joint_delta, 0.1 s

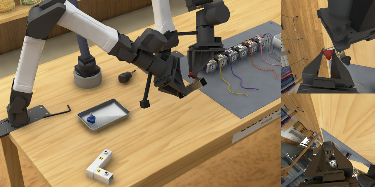R joints 60 19 108 -1 91 -59, 353 134 97, 41 70 -58, -69 -18 -70, 25. L joints 5 -21 126 40 72 75, 347 181 157, 52 -35 -78, -72 32 -62, 28. Camera 1216 -700 986, -63 49 -60, 60 80 2

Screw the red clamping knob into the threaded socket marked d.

R500500500500500500490 L552610343647578303497
